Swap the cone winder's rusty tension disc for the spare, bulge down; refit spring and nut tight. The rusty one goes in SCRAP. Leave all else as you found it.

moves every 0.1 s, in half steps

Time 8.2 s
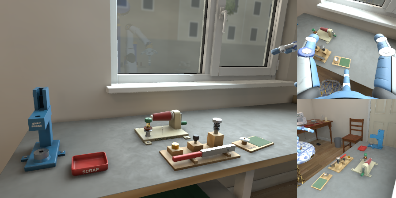C512 R617497414444550566583539541142t500418647i571541647m429541647e632419309

hold
B501503500
B503512500
B507523500
B510534500
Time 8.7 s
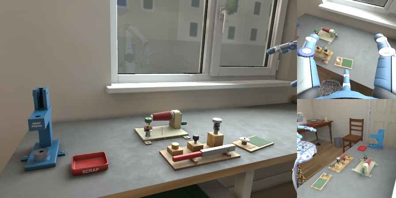C512 R612497412444549566583539541142t500418647i571541647m429541647e627419307

B512543500
B514550500
B515554500
B516556500
B516555500
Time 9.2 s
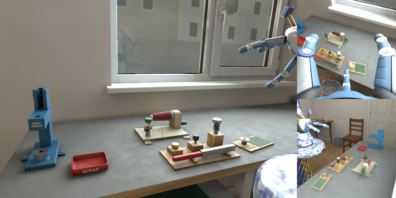C512 R582497400444549567583539541142t500418647i571541647m429541647e600419297

B515552501
B513546501
B511539500
B509530500
B506519500
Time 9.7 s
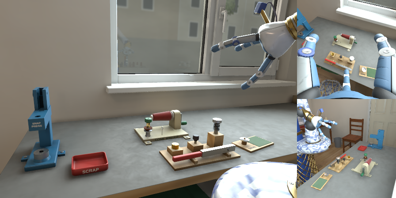C512 R560497392444550566583539541142t500418647i571541647m429541647e577419288

hold
hold
hold
hold
hold
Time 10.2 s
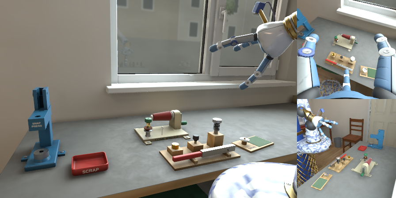C512 R560497392444549566583539541142t500418647i571541647m429541647e575419288

hold
R490504509497500501500t500503500i498499500m502499500
R476512516493502501500t500508500i493496500m507496500
R456524527479512504500t500512500i490494500m510494500
R435532535463522506500t500511500i491495500m509495500
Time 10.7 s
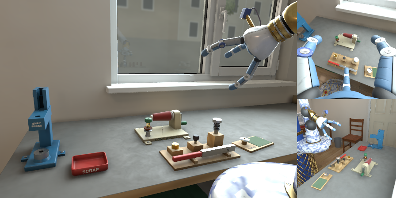C512 R553502397447556563584545530128t500428647i563536647m437536647e575418292

R423538543449530507500t500508500i491495500m509495500
R419540548445536507500t500506500i491495500m509495500
R421538547447540506500t500505500i491495500m509495500
R425536542453540504500t500505500i491495500m509495500
R425534542456540501500t500506500i491495500m509495500
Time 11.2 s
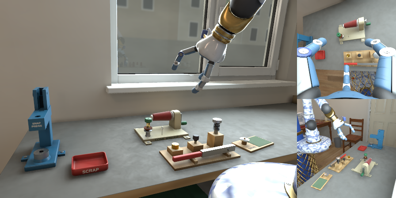C512 R532513408463582544583550476103t500438647i550529647m450529647e569418311

R427534543455542498500t500507500i491494500m509495500
R426538545456546496500t500508500i490494500m510494500
R421544547457552493500t500508500i490494500m510494500
R418550550457558488500t500508500i490494500m510494500
R420556549459560485500t500508500i489494500m510494500
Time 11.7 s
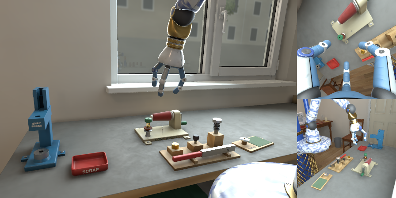C512 R511526420486598517561522424074t500449647i536521647m464521647e551427339

R428562545463558484500t500508500i489494500m511494500e378596583
R444562535472548484500t500511500i489494500m511494500e368602550
R456554522484532487500t500512500i495497500m505497500e381596523
R476538511494516493500t500513499i495497499m505497499e427564508
R491524505498506499500t500513499e471530503
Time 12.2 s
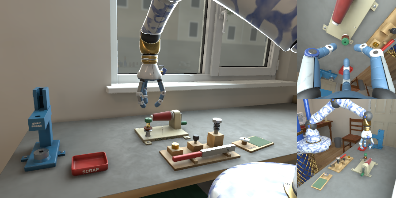C512 R500540426500600500534500406046t500466647i525515647m475515647e521452352

R501512503t500506498i490494496m510494496
Rt500501500i499499500m501499500
Rt500501500
Rt500510498i492495497m508495497
Rt500501501i502501501m498501501
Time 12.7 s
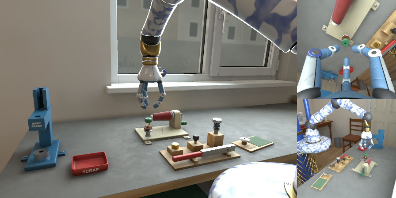C512 R500541426500600500534500406030t500475645i519511645m481511645e521453352

Rt500501500i498499500m502499500
Rt500497501i506504502m494503502
hold
Rm497502501
hold
R500502500
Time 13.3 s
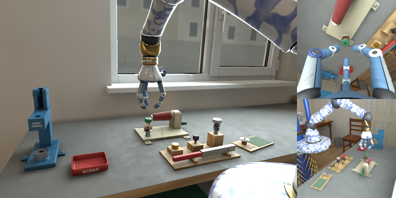C512 R500541426500600500534500406038t500473646i523513646m477513647e521453352

R500510500
R499522502
R499540506
R499554506500498500500
R500550504
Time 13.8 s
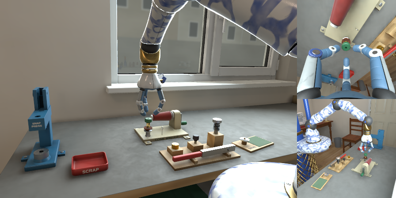C512 R500548427500600500534500406038t500473646i523514646m477513647e519457355

R501536503t500502501i498499501m503498500
R502526501t500507501i493496501m505497500
R500516500t500509500i496497500
R500508500t500506500i494497500m505497500
Ri498499499m503499500
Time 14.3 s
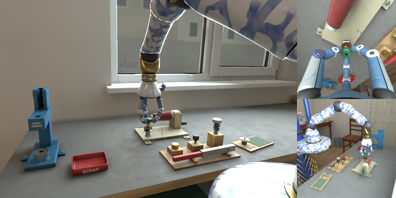C512 R500556428500600500535500406027t500479647i519511647m481511647e518460356

Rt500505498i492495497m507496497
Rt500512494i485491492m514492492
Rt500515492i482489489m517490489
Rm516491490
R501498498500492500500t500516492i480489488m519489489
R501498498500452500500t500518491i478488486m521488487
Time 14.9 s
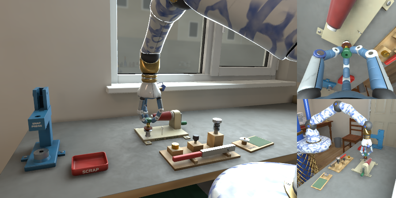C512 R500556428500600500537500407021t500481646i516509646m484509645e518460356

R501498498500408500500t500520490i477487485m523488486
R501498498498388499500i477486485
R501498498499384497500
R501498498500384500500
R501498498500384500500
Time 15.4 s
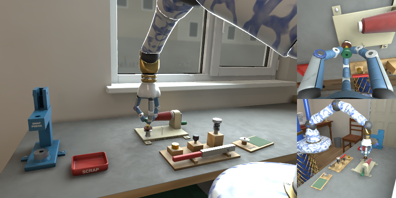C512 R500556428500600500598500480020t500482646i515510646m484508645e524457359

R503498499500384500500
R503498499498384499500t500518490i478485485m522490486
R502498501498384499500
R502498501500384500500
R503498499500384500500
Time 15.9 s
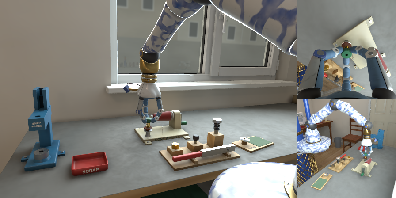C512 R500556428500600500561500579020t500482646i516509646m484508645e531456363

R502498501498386499500t500519490m523489486
R502498501498386499500i477485484
R500498500500386500500
R500498500500386500500
R500498500500386500500
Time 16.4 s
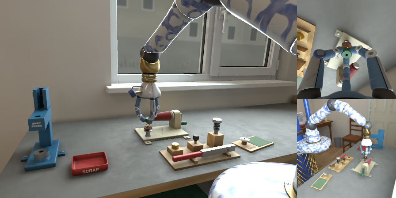C512 R500556428500600500458500591020t500482645i516509646m484509645e538456367

R500498500500384500500
R500498500500384500500
R500498500500386500500
R500498500500386500500e530508517
R500498500501386498500
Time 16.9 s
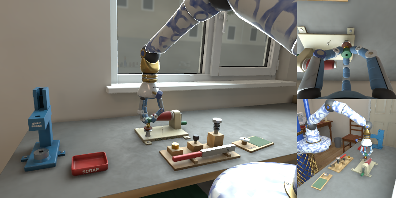C512 R500556428500600500400500503020t500482645i516509646m484509645e546457371

R500498500501386498500
R501498498500386500500
R501498498500386500500
R501498498500386500500
R501498498500384500500
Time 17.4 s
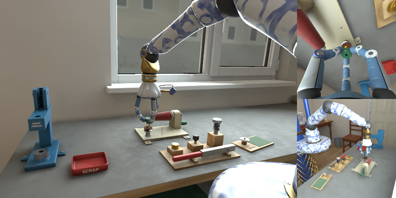C512 R500556428500600500452500413020t500482645i515509646m484509645e552460375

R501498498500384500500
R501498498500386500500t500515493i482488489m518491490
R501498498500386500500t500505498i494496497m507497497
R501498498500394500500t500499500i501500500m499500500e522520514
R501498498500434500500i501501500m499501500
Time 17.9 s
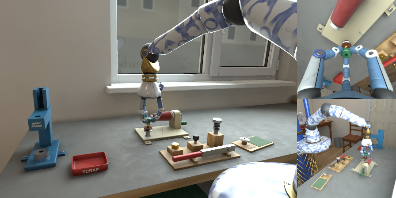C512 R500556428500600500554500416023t500480646i516509646m483509646e558464378

Rt500499500i501501500m499501500
Rt500499500i501501500m499502500
R500500500500500500500t500497499i503501499m498502499
Ri502501500m498502500
Ri502501500m498501500
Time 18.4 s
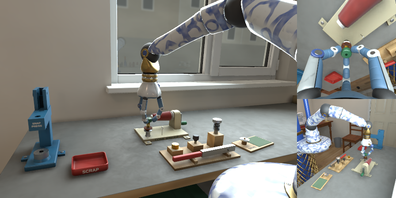C512 R500556428500600500563500422029t500477646i519511646m480511645e559465379

R500500500500522500500t500499501i502502501m498501501
R500500500500568500500t500499501i503502501m498502501
R500500500500602500500t500499501
R500498500500614500500t500499500
R500498500500616500500
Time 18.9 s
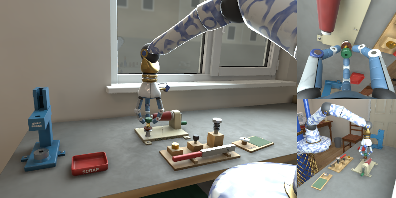C512 R500556428500600500500500400034t500475646i522513647m478513646e555462377

R500500500500616500500t500499500
R501500498500614500500
R500498500500614500500
R500498500500614500500
R500498500500614500500
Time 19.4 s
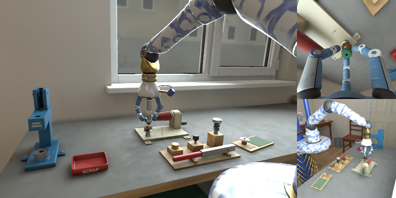C512 R500556428500600500411500455035t500474646i522513647m478513646e548458373

R500500500499616502500
R500500500500616500500
R500500500500614500500e481494490
R500498500500614500500
R502500501500614500500
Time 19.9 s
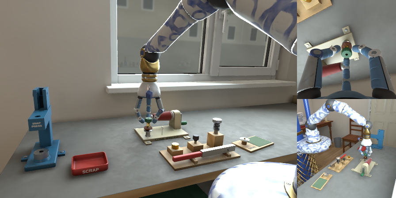C512 R500556428500600500419500559035t500474646i522513647m478513646e542456369

R498500499500614500500
R498498499502614501500
R500498500502614501500
R501500498500614500500
R501500498500616500500
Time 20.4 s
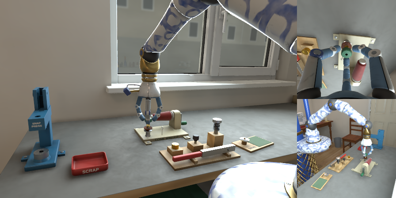C512 R500556428500600500516500599035t500474646i522513647m478513646e534455365

R500500500500614500500
R500498500502614501500
R500498500502614501500
R500500500500614500500
R500500500500614500500
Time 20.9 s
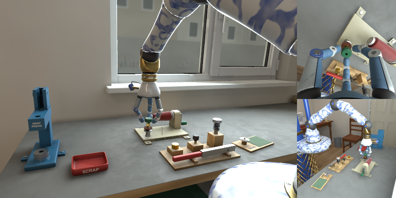C512 R500556428500600500595500530035t500474646i522513647m478513646e527456361

R500500500502614501500
R501500498502614501500
R503500499500616500500
R500500500500616500500t500504500i496497500m504498500
R500500500500614500500
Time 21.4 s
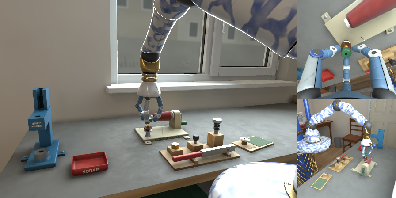C512 R500556428500600500570500428034t500475646i522513647m478513647e520459357

R500498500500592500500t500504500i495497500m504497500
R500498500500546500500t500504500i495497500m504497500
Rt500504500
Rt500502499i495498498m504498498
Rt500508496i488494493m511494494
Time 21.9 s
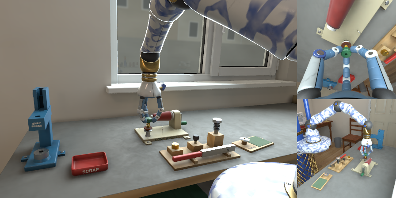C512 R500556428500600500534500406024t500480646i517510647m483510647e518460356

R500502500500478500500t500512494i483491490m516491491
R500500500500432500500i483491490m516491491
R500498500500398500500t500513493i482489489m518490489
R500498500500386500500t500516492i479487487m521489487
R500498500500384500500t500518491i477486485m523487485
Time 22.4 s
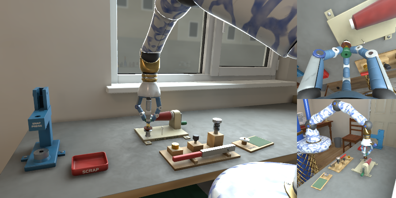C512 R500556428500600500590500457021t500481645i516509646m484509645e522458358

R500498500500384500500t500518491i476486484m524487485e530488515
R498498499500386500500
R499498497500386500500
R501498498500386500500
R501498498498386499500
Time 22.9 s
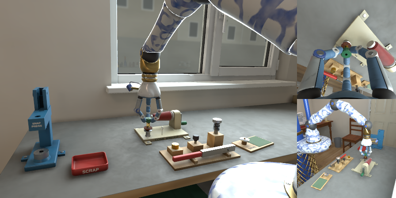C512 R500556428500600500579500561020t500481645i516509646m485509645e529456362

R501498498498386499500
R501498498498384499500
R501498498500384500500
R501498498500386500500m523485485
R501498498500386500500
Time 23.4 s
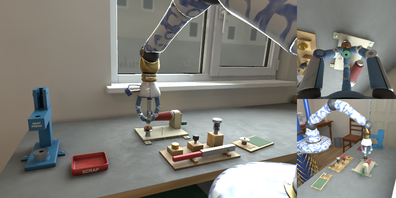C512 R500556428500600500481500598021t500481645i516509646m484509646e536455366

R503498499498386499500
R503498499499386497500
R503500499501386498500
R503500499500386500500
R503498499498384499500
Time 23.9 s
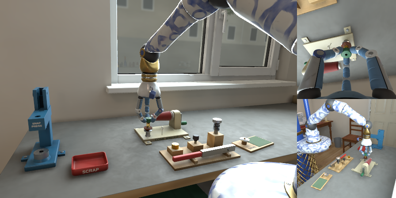C512 R500556427500600500404500527021t500482645i516509646m484509646e543456369

R502500501498384499500e532512518
R502500501500386500500
R502498501500386500500
R502500501500386500500
R502500501500386500500
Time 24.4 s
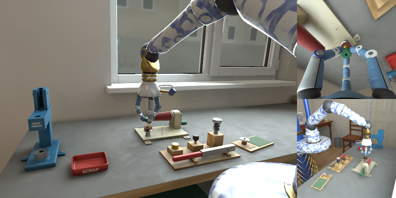C512 R500556427500600500432500426021t500482645i515509646m484509646e550459374

R502500501500386500500
R500500500500386500500
R500500500500386500500
R500500500501384498500t500510495i486492492m514492492
R500500500500384500500t500501500i499499500m502499500
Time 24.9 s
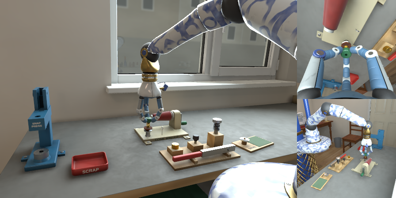C512 R500555428500600500525500403021t500481645i515509646m484509646e556462377

R500500500500408500500t500499500i501500500m499500500
R500500500500454500500t500499500i501501500m499501500
Rt500498499i501501499m499501499
Rt500498500i502501500m498502500
Rt500497500i503501500m497502500
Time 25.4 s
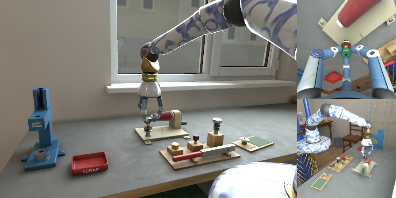C512 R500555428500600500562500422027t500478645i518511646m481510646e558464378

R500500500500506500500t500498500
R500500500500544500500i503502500m498502500e498498499
R500498500500588500500t500499500m498501500
R500498500500610500500t500498501i502501500
R498500499502614501500
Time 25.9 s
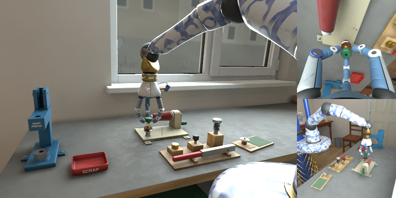C512 R500555428500600500500500400034t500475646i521513646m478512646e556462377

R500498500502614501500
R500498500500616500500
R500498500500616500500m500501500
R500500500500614500500
R500500500499614502500
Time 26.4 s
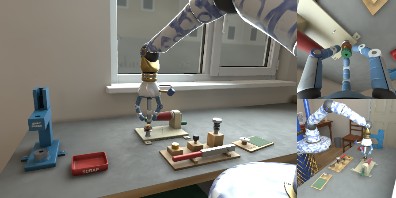C512 R500555428500600500411500455035t500474646i522512646m478513646e549458373

R500500500500614500500
R500500500500614500500
R500498500500614500500
R500498500500614500500
R500500500500614500500
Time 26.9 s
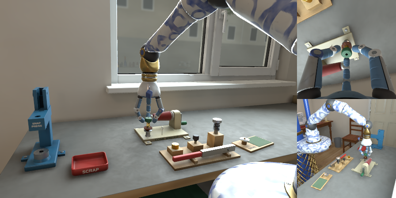C512 R500555428500600500419500559035t500474646i522512646m478513646e542456369

R500500500500614500500
R500498500502614501500e481496488
R500498500502614501500
R501500498500616500500
R500500500500616500500
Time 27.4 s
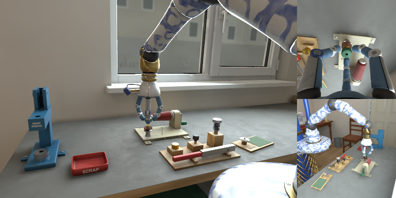C512 R500555427500600500517500599035t500474646i522512646m478513646e535455365

R500500500502614501500
R500498500502614501500
R500498500500614500500
R500500500500614500500
R500500500502614501500
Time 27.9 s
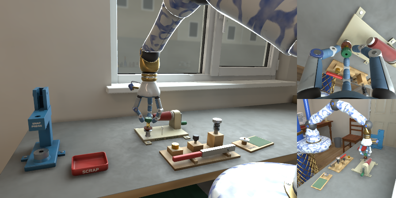C512 R500555428500600500595500530035t500474646i522512646m478513646e528456361

R501500498502614501500
R501500498500614500500
R500500500500614500500
R500500500502614501500t500502500i499500500m501499500
R500500500502614501500t500505500i497498500m503498500
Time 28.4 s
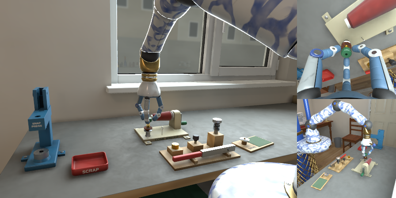C512 R500555428500600500570500429034t500475646i522512646m478513646e521458357

R500500500500610500500
R500500500500570500500t500505500i497498500m503498500
R500498500500526500500t500504500i497498500m503498500
Ri497498500m503498500
Rt500499500i497498501m503498501
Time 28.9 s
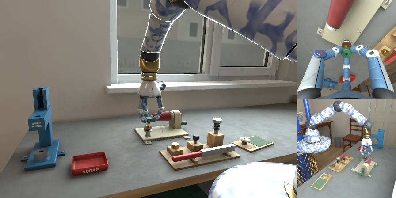C512 R500555428500600500533500406025t500480647i518510646m482511646e518460356

R501500498500492500500t500507497i493496497m508495497
R501500498500454500500t500515492i483491490m517490490
R502502501500410500500t500520490i479488486m522488486
R502500501500390500500t500518491i481489488m519490488
R500498500500386500500t500518491i482487488m520489487
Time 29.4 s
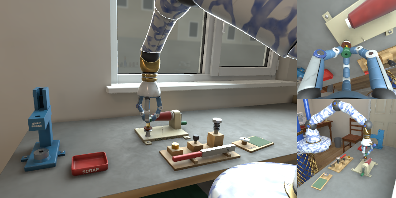C512 R500555428500600500585500448021t500481646i515510645m484509646e521458358

R500498500500384500500t500519490i481486487m521488486
R500498500500386500500
R500498500501386498500
R500498500501386498500t500520490i480486486m522487486
R500498500498384499500
